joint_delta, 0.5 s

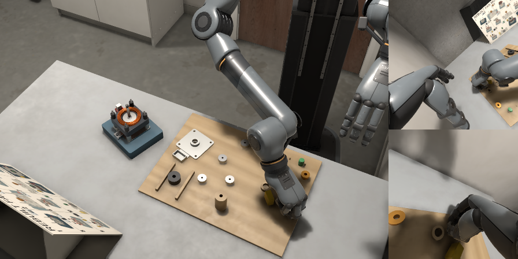R joints 32 27 -53 78 40 -43 3, 598 -47 25, -1 -1 -100, 71 70 -1, 9, tips 17 34 123, 25 61 125, 6 59 124, -13 40 59. L joints 23 8 -25 123 10 -103 17, 522 61 316, 0 0 -100, -93 36 0, 96, tips 17 13 122, 29 -106 123, 6 -107 125, -18 -107 121. Torso joints 777. Base. Camera 1204 -129 1038, -62 -16 -77, -22 98 -3

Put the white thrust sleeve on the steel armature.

R500509505521500486506491t501510497i500494498m500495498r500502498 B500500500
